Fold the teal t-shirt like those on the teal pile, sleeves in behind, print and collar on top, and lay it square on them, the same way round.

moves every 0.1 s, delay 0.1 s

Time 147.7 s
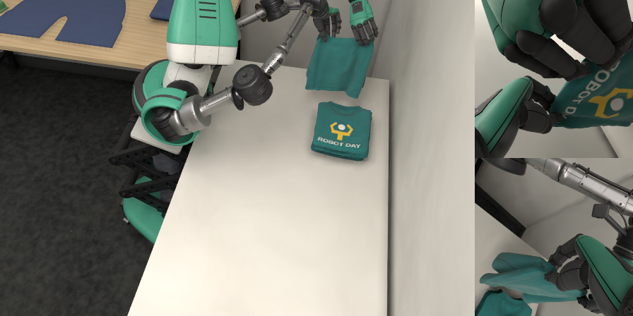C548 R573734601529595492532498595002t516537625i522555625m509552627r487547622l472549609e506721520 L606736594545588484523506597001t516461624i521441624m505448628r487451621l473449609e532740657

R517503505e497499518 L517503505
R515504504e498501517 L515505504
R513506503e499504514 L514507503
R512508503 L512507502
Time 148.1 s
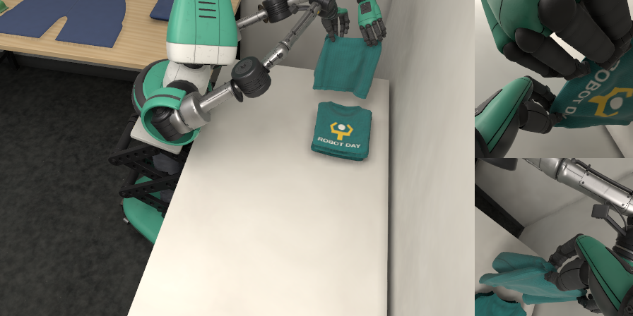C548 R581737603529595492532498595002t516537625i522555625m509552627r487547622l472549609e505721530 L614738596545588484523506597001t516461624i521441624m505448628r487451621l473449609e535738650

R510509502 L510509502
R507510502 L508510501
R506511501 L506511501
R504512500 L504511500
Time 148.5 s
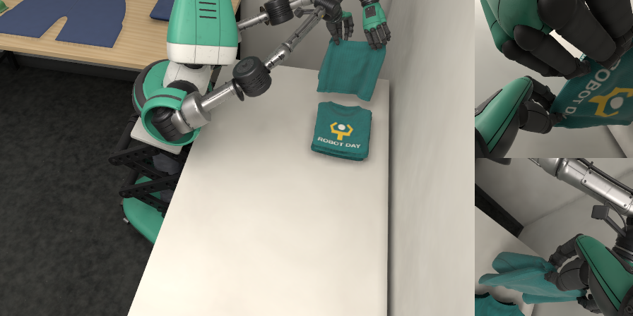C548 R584741604530595492532498595002t516537625i522555625m509552627r487547622l472549609e506724533 L618742596545588484523506597001t516461624i521441624m505448628r487451621l473449609e535739648

R502511500 L503511500
R501511500 L501511500
R501510500 L500510500
R500509499 L500508500
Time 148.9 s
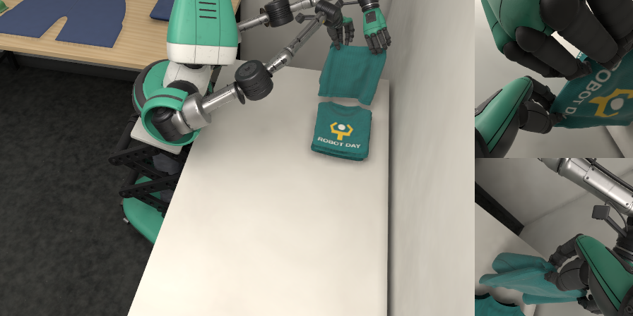C548 R586746604530595492532498595002t516537625i522555625m509552627r487547622l472549609e507726531 L619747596545588484523506597001t516461624i521441624m505448628r487451621l473449609e536742649

R499505496 L499504496
R497502492 L497502492
R497500489 L497501489
R497500488 L497500488
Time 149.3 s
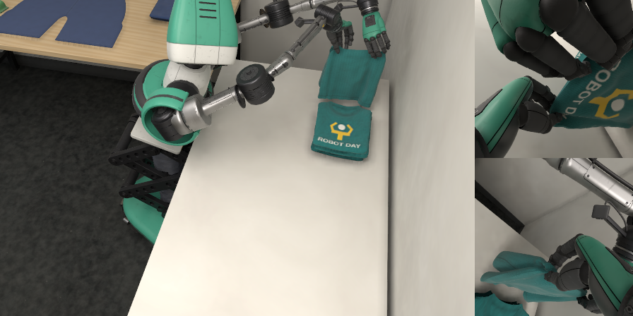C548 R585748601530595492532498595002t516537625i522555625m509552627r487547622l472549609e508726527 L618749594545588484523506597001t516461624i521441624m505448628r487451621l473449609e536744650

R497501488 L497500488
R497501488e498496483 L497501488
R497501487501500500500 L497501487
R497501487 L496501487501500500500
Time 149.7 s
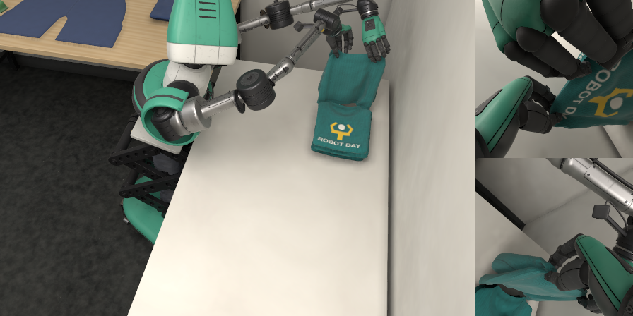C548 R584748596530595492532498595002t516536625i522555625m509552627r487547622l472549609e508726520 L617750589545588484523506597001t516461624i521441624m505448628r487451621l473449609e536744650

R497503486501500500500 L496502486
R496503486501500500500 L497503486501500499500e501497499
R496504486501500500500 L497504486502500499500e501497498
R496505486502500500500 L496504486
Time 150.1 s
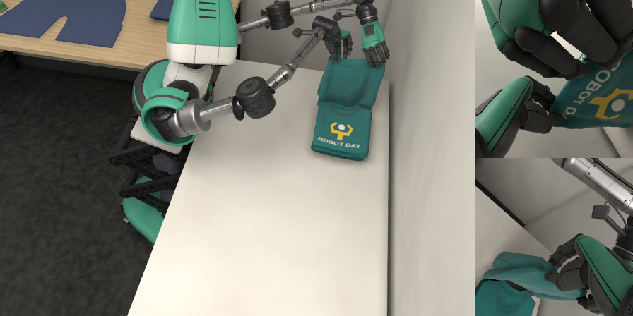C548 R583750590531595494532496595002t516537625i522555625m509552627r487547622l472549609e508726512 L616751583546588486523504597001t516461624i521441624m505448628r487451621l473449609e537744648

R497505485502500500500 L496506485502500500500
R497507484502500500500 L496507485
R496509484503500500500 L496508484502500499500
R495510483503500500500 L496510484503500499500
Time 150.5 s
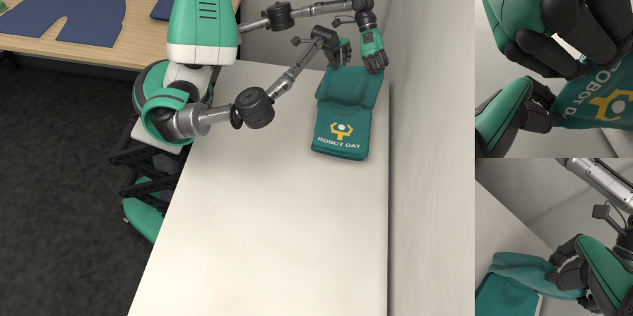C548 R581753584531595497532493594002t516537625i522555625m509552627r487547622l472549609e507728503 L614754577546588488523501597001t516461624i521441624m505448628r487451621l473449609e537745647

R496510483503500500500 L496511483503500499500
R496512483503500500500 L496512482503500499500
R496514483503500499500 L496513483503500500500
R496514483503500499500 L496514483503500500500
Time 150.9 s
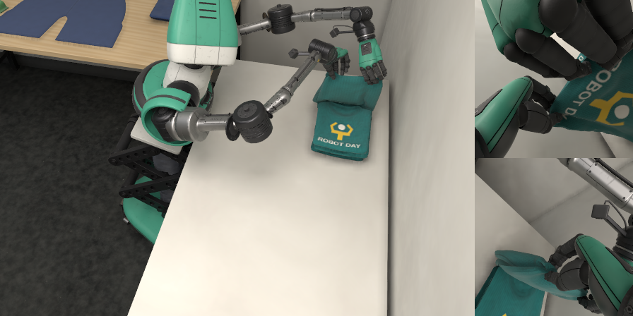C548 R580758577532595501532488594002t516537625i522555625m509552628r487547622l472549609e505731493 L613759570548588492523496597001t516461624i521441624m505448628r487451621l473449609e538746644

R496514483503500500500 L496514483503500499500
R496514483503500500500 L496514483503500499500
R496515484503500500500 L496514484504500499500
R496513486503500500500 L496513486
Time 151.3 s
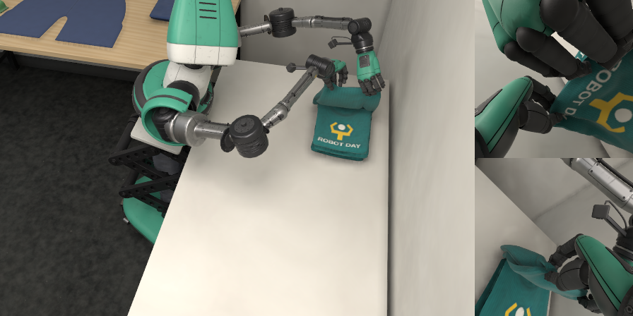C548 R578764570533594505532483593002t516537625i522555625m509552628r487547622l472549609e502737483 L611766563548587496523491597001t516461624i521441624m505448628r487451621l473449609e539748641

R497508492502500500500 L498507491e500498497
L499502498501500500500e499497499
hold
R500500500
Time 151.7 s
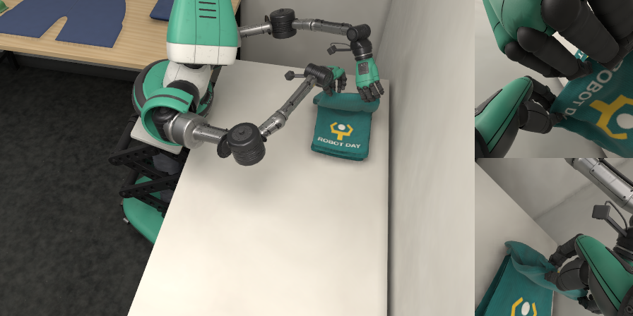C548 R577767567534594508532481593002t516537625i522555625m509552628r487547622l472549609e500739479 L610769560549587499523488597001t516461624i521441624m505448628r487451621l473449609e539747639

hold
hold
hold
R500499501
hold
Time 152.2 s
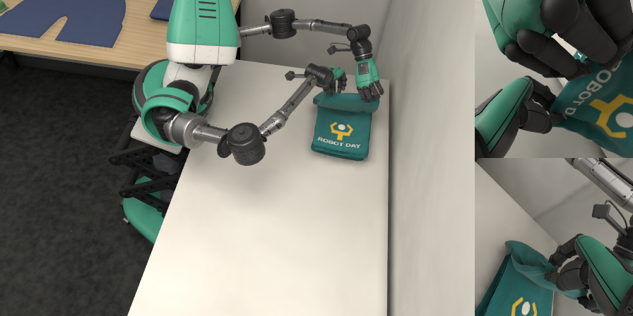C548 R577767567533594508532481593002t516537625i522555625m509552628r487547622l472549609e500739479 L610769560549587499523488597001t516461624i521441624m505448628r487451621l473449609e539747639

R500499500
hold
hold
R500499500500500499500
hold
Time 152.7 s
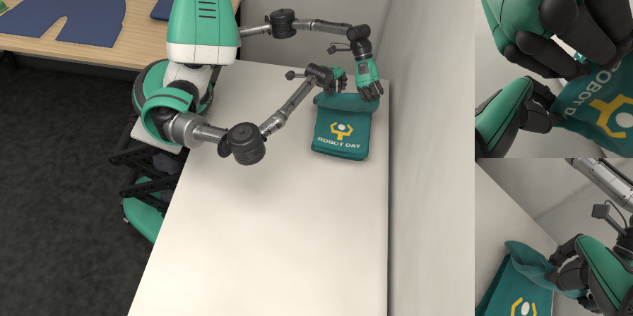C548 R578767567534594508532481593002t516537625i522555625m509552628r487547622l472549609e500739479 L610769560549587499523488597001t516461624i521441624m505448628r487451621l473449609e539747639

R499500500
hold
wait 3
R499501498 L500501498
R499503497501499500500 L499503496
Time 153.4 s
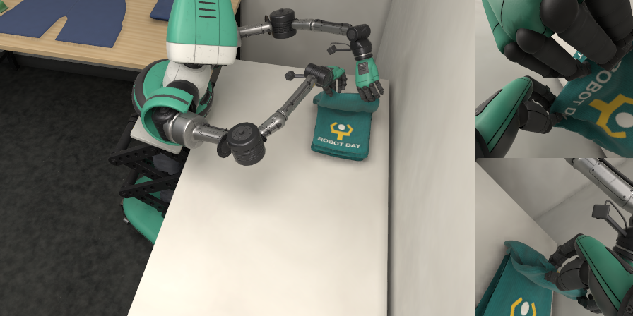C548 R577767567534594508532481593002t516537625i522555625m509552628r487547622l472549609e500739479 L610769560549587499523488597001t516461624i521441624m505448628r487451621l473449609e539747639

R498503496 L499504495501500500500
R498503496501500499500 L499504495
R499503495501500499500 L499503496501500499500
R499504496501500500500 L499503496
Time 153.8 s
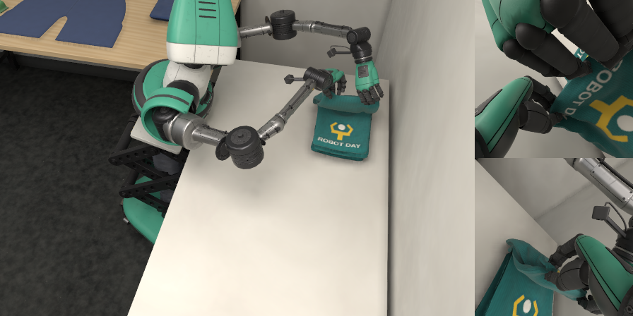C548 R577769565535593509531479593002t516537625i522555625m509552628r487547622l472549609e499741477 L610771558549587499523488596001t516461624i521441624m505448628r487451621l473449609e540748638

R499503496501500500500 L499503496501500500500
R499503496501500500500 L499504496
R499503496501500500500 L499504496501500500500
R498504496501500500500 L499503496501500499500
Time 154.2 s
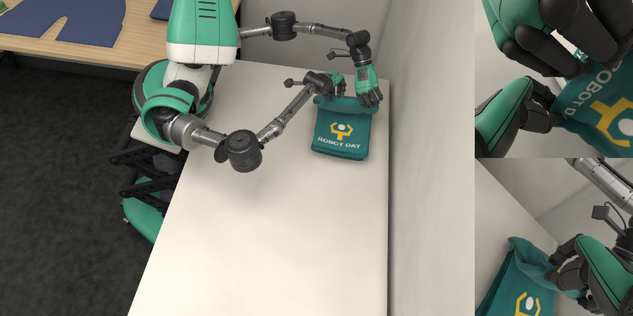C548 R577770563535593510531478592002t516537625i522555625m509552628r487547622l472549609e498743475 L610772556549587501523486596001t516461624i521441624m505448628r487451621l473449609e540748637

R498504496501500500500 L499503496
R499504496501500500500 L498503495501500500500
R499503496501500499500 L499504495
R499503496501500499500 L499503496501499500500
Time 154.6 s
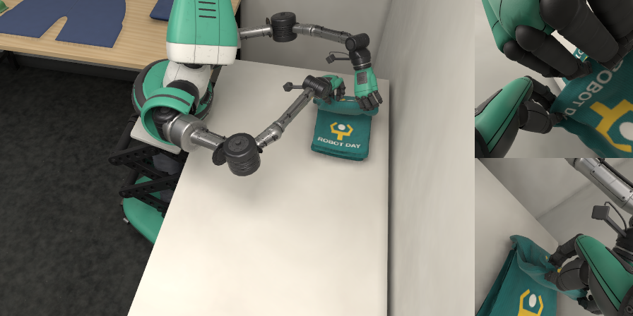C548 R576772562535593512531477592002t516537625i522555625m509552628r487547622l472549609e497744473 L609774554550587502523485596001t516461624i521441624m505448628r487451621l473449609e540749636

R499504495501500500500 L499503496
R499504495501500500500e497500496 L499503496501500499500
R499503496501500500500 L499504496
R499503496501500500500 L498503496501500500500
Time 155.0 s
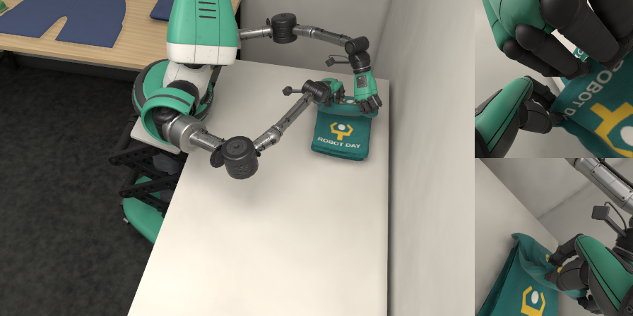C548 R576774560536592513531475592002t516537625i522555625m509552628r487547622l472549609e496745471 L609776553550586503523483596001t516461624i521441624m505448628r487451621l473449609e540749634

R499503496501500500500 L499503496501500500500
R498504496501500500500 L499503496501500500500
R498504496501500500500 L499504496501500500500
R499504496501500500500 L499504496501500500500
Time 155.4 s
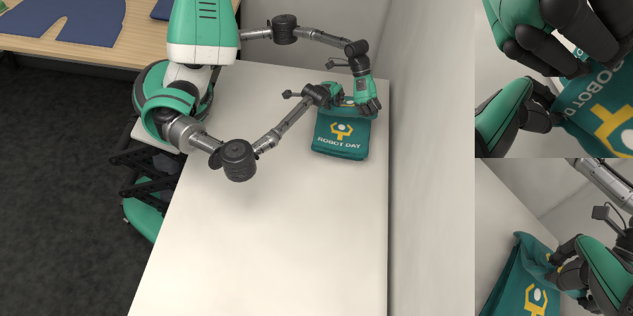C548 R575776558536592515531474591002t516537625i522555625m509552628r487547622l472549609e495747469 L609777551550586504523482596001t516461624i521441624m505448628r487451621l473449609e540750633

R499504496 L499504496501500499500
R499503495501500499500 L498503495501500499500
R499503495 L498503495501500500500
R499504496501500500500 L499503496501500500500
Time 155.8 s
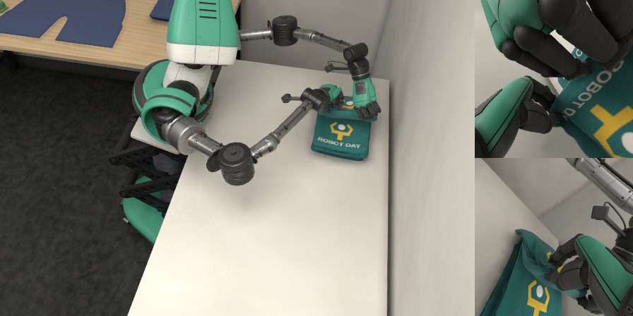C548 R575777556537592516531472591002t516537625i522555625m509552628r487547622l472549609e493748468 L608779549551586506522480595001t516461624i521441624m505448628r487451621l473449609e541750631

R499504496 L499504496501500500500
R499504496501500500500 L499504496501500500500
R498503496 L499503495e500497496
R498503496501500500500 L499503495501500500500
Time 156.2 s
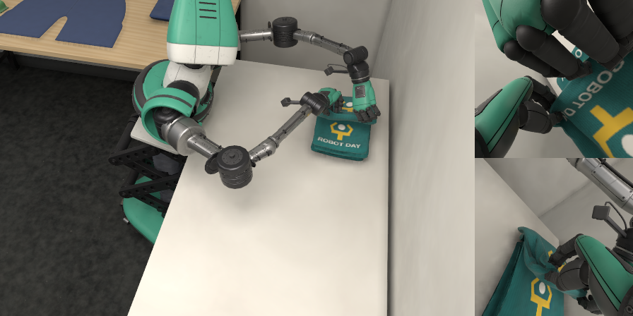C548 R575779555536592517531471591002t516537625i522555625m509552628r487547622l472549609e492750466 L608781547551586507523479595001t517461624i521441624m505448628r487451621l473449609e541750630

R499503496501500500500 L498503496
R499504495501500500500 L498503496501500499500
R499503495501500500500 L499503496
R498503496501500500500 L499503495501500500500
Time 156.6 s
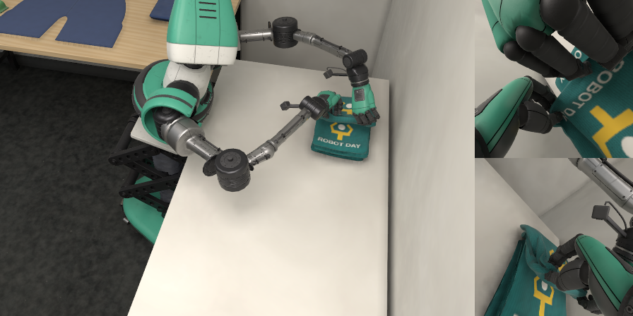C548 R574781553537591518531470590002t516537625i522555625m509553628r487547622l472549609e491752465 L607783546552585508522477595001t517461624i521441624m505448628r487451621l473449609e541750628

R498503496501500499500 L499504495501500500500
R499503495501500499500 L499503496
R499503495501500500500 L498503496501500500500
R499503496501500500500 L498503495
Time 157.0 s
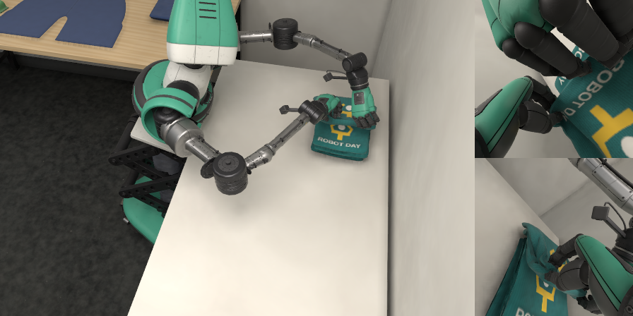C548 R574782551537591520531468590002t516537625i522555625m509553628r487547622l472549609e489753463 L607784544552585509522476595001t517461624i521441624m505448628r487451621l473449609e541750627

R499503496501500500500 L498503495501500500500
R499503495501500500500 L499503495
R498504495501500500500 L499503495501500499500
R498504495 L499503495
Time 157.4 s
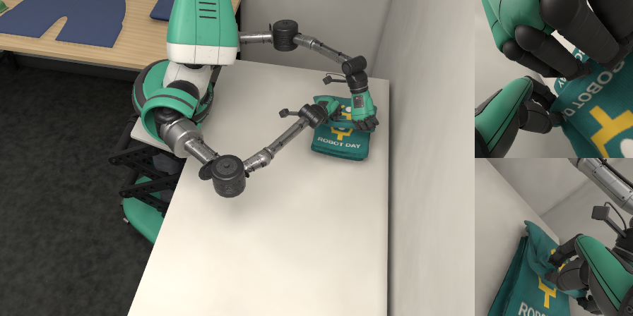C548 R574784549537590521530467589002t516537625i522555625m509553628r487547622l472549609e488755462 L607786542552585510522475594001t517461624i521441624m505448628r487451621l473449609e541750624

R499503496501500500500 L498503495501500500500
R499502496 L498503496
R498502495501500500500 L499503496501500500500
R498503495 L499502495
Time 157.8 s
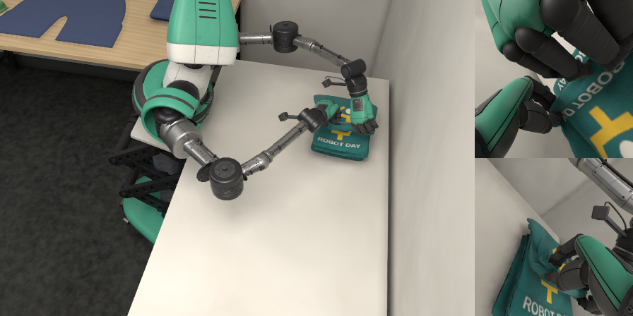C548 R573785547538590522530466589002t516537625i522555625m509553628r487547622l472549609e486756461 L606787540552585511522474594001t517461624i521441624m505448628r487451621l473449609e541751623

R499503495501500499500 L498502494
R499502495 L498503495501500500500
R498502495501500500500 L499503495
R498503495 L499502495
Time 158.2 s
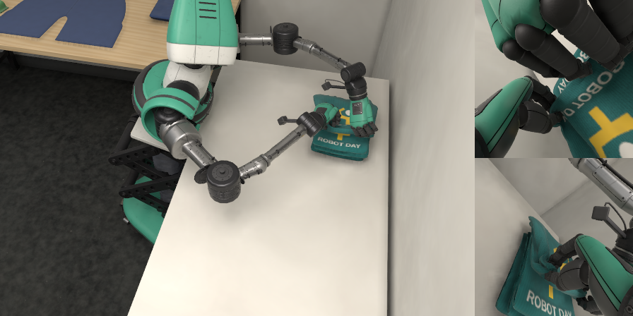C548 R572787545538589523530464588002t516537625i522555625m509553628r487547622l472549609e484758460 L605788538552584513523472593001t517461624i521441624m505448628r487451621l473449609e540751620

R499503494 L498502495501500499500
R499502495501500500500e496499497 L498502495
R499502495 L499502494
R499502495 L499502495
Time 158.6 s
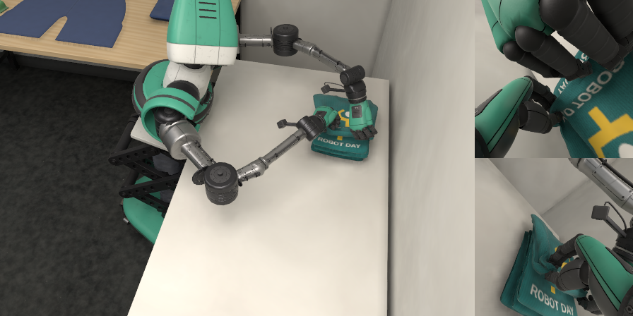C548 R572788543538589524530463588002t516537625i522555625m509553628r487547622l472549609e483759458 L605790535553584513522471593001t517461624i521441624m505448628r487451621l473449609e540751618

R498502494 L498502495501500500500
R498501494501500500500 L498501495
R498501494 L498501494
R498502495 L499501494501500500500
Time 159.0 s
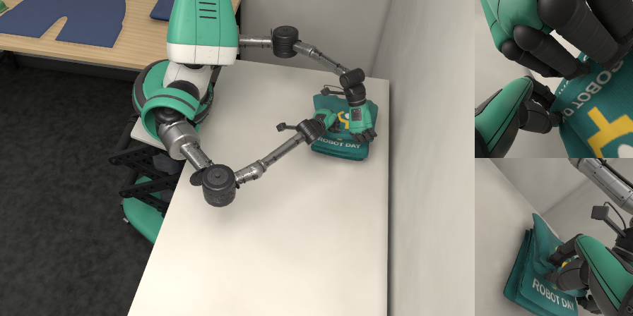C548 R571789540538589525530462588002t516537625i522555625m509553628r487547622l472549609e481759457 L604790533553584514522470593001t517461624i521441624m505448628r487451621l473449609e540751616

R499502495 L499502494
R499502494501500499500 L498501494
R499501494 L498501494
R498501495 L498501494
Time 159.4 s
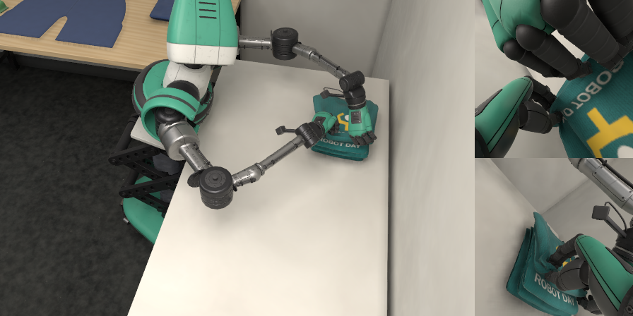C548 R571790538539588526530461587002t516537625i522555625m509553628r487547622l472549609e479760456 L604791531553584515522469593001t517461624i521441624m505448628r487451621l473449609e539752613

R498501494 L499501494501500500500
R499501494 L499501494
R499501495501500500500 L499501495
R499501497 L499501497
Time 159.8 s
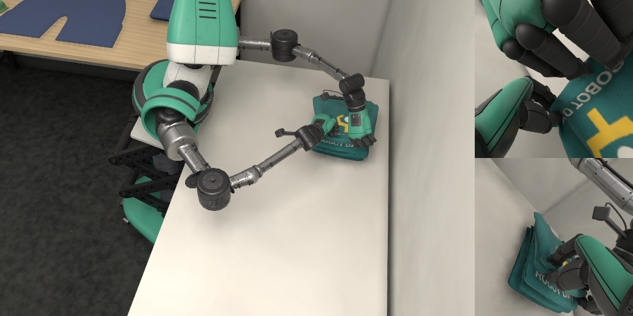C548 R570790536539588526530461587002t516537625i522556625m509553628r487547622l472549609e477761455 L603791529553583516522468592001t516461624i521441624m505448628r487451621l473449609e539751610

hold
hold
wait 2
R500499498499500501500 L500498498
R500498496499500502500 L500497496500499499500
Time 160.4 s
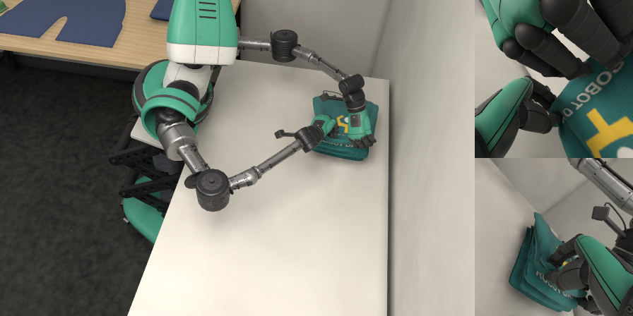C548 R570790535539588527530460587002t516537625i522556625m509553628r487547622l472549609e477762455 L603792528553583516522468592001t516461624i521441624m505448628r487451621l473449609e539752610

R499498495 L499497495
R498498494 L498498495
R498499494 L498499494
R498499495 L498499494
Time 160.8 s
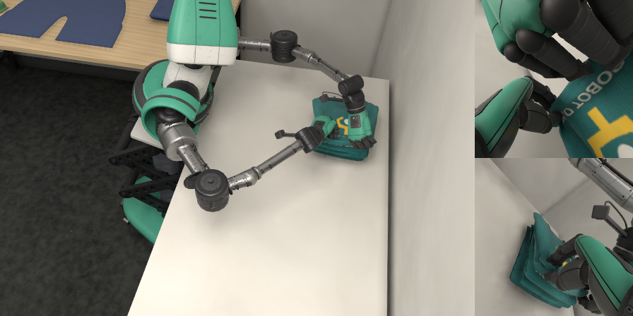C548 R569789533538589526530462587002t516537625i522555625m509553628r487547622l472549609e476761455 L603791526554583516521468592001t517461624i521442624m505448628r487451621l473449609e538751608

hold
R500500499
R500500500
L500500500
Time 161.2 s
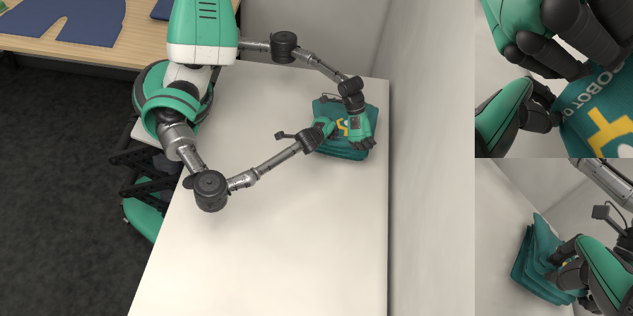C548 R569789532538589526530462587002t516537625i522555625m509553628r487547622l472549609e475761454 L602790525554583516521468592001t517461624i521442624m505448628r487451621l473449609e538751607

hold
hold
hold
R499500501 L500500501
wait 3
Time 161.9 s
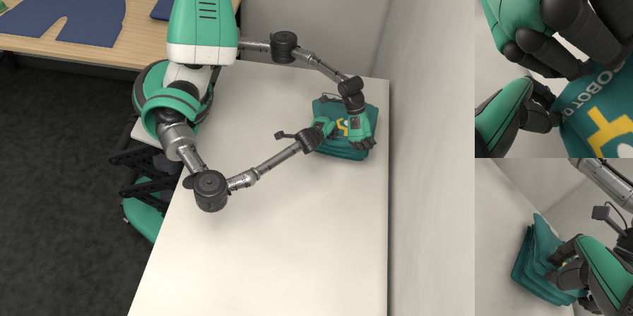C548 R569789532538589526530462587002t516537625i522555625m509553628r487547622l472549609e475761454 L602791525554583516521468592001t517461624i521442624m505448628r487451621l473449609e538751607

Rt502529487i498488495m496488494r500503500l499503501 L499499500500501501500t502475489i499509497m500511494r500497501l499498501
R500499499t500510495i499501499m496501497r500511501l498512502 Lt500494497i500498500m499495499r500491501l498492502
R500498498499500500500t500487499i501517501m497518499r499525501l499524501 L499498498498501501500t498516501i500486501m499486498r499474502l498478501
R499497497496500500500t500478500i500520500m498520499r499526500l501524500 L499498497496500501500t498524501i500482501m500480498r499472501l500477500e500498505
R499497496495500500500t500475500i499519499m499516498r501518499 L499497497495500501500t499526501i500484501m500484498r501482499l501485499
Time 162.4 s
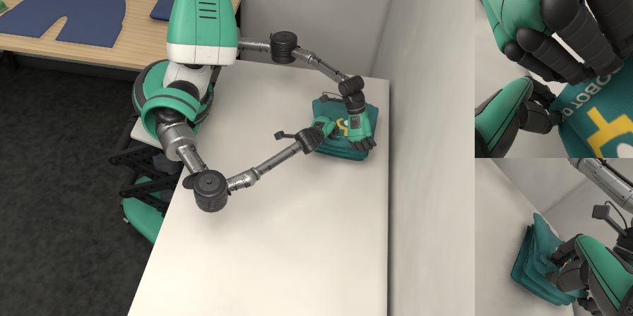C548 R569789532538589526530462587008t515537623i521561625m505558627r487559623l470561611e475761454 L602790525553584515523470592008t516462623i521437625m504442627r487440623l470439611e538751607

R499497497495500501500t500487500i499508499m499511498r501509499l502508499 L499497497495500501500t500513500i500493500m500487499l502492499
R499498496494500501500t500497500i500502500m500505499l501505499 L499498496494500501500t500503500i500499500m500494500l501495499
R499498496494500501500 L499498496494500501500t500499500
R499498497495500501500 L499498497495500501500
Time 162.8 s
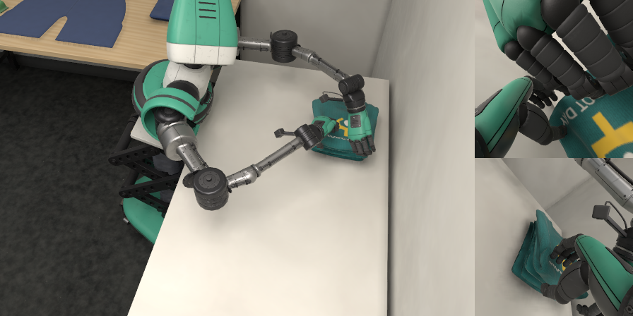C548 R568788530537591518531469590047t515515624i521578625m504577625r487578622l473578610e476759454 L601790523551586508523477595047t515485625i521422625m504423625r488422622l472422610e538751609

R499497497495500501500 L499498497495500501500
R499498496494500501500 L499497496495500501500
R499498496495500501500 L499497496494500501500
R499497496495500501500e501491501 L499498497494500501500
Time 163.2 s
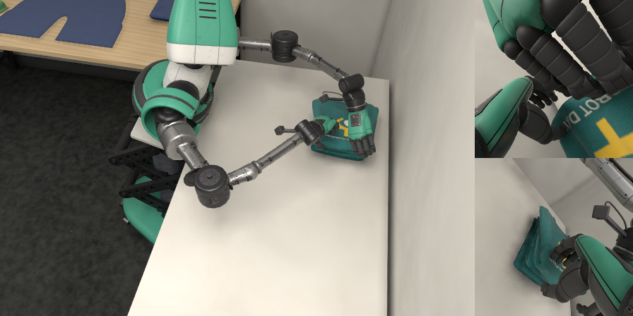C548 R568787528535593511531477592046t515516624i521578625m504577625r487578622l473580609e476757455 L601789521550587501523485596046t515484625i521423625m504423626r488422622l472420609e539753611

R499497496495500501500 L499498497495500501500
R498493495496500501500 L498493495496500501500
R498488494497500501500 L498488493497500501500
R499481494497500501500 L498481493498500501500
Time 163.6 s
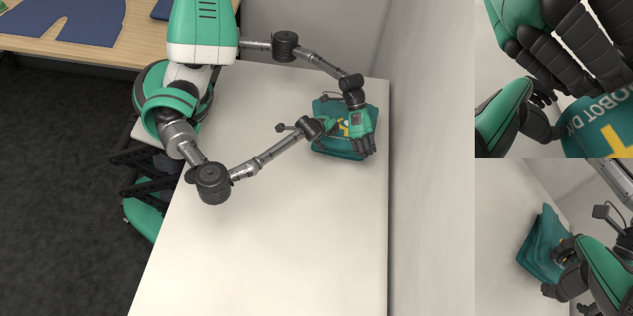C548 R567785526533594504532485594046t515516624i521578625m504577625r487578622l473580609e477753455 L600787519548588494524493597046t515484625i521423625m504423626r488422622l472420609e539754612

R499477496 L499477495498500500500
R499474498498500500500 L499475498498500500500
R499475500497501500500 L499475501498500501500
R498481499498502501500 L500480505498499501500
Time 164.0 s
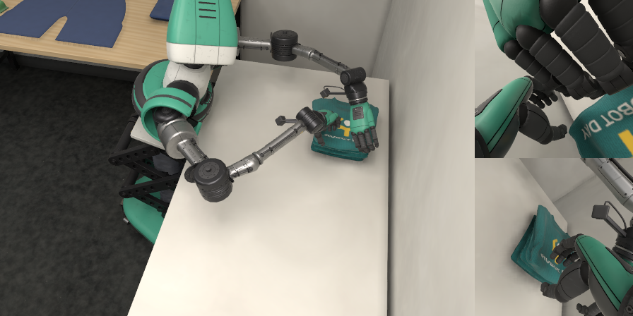C548 R567777524532595502532487594046t515516624i521578625m504577625r487578622l473580609e477750456 L600779517547588492524496597046t515484625i521423625m504423626r488422622l472420609e539751610

R496490498500504502500 L500487509499498502500
R495493497501505502500 L501491513499497503500
R494493497501505501500 L500490515499497503500
R493493498501506501500e492493497 L500490518500496503500e501494516
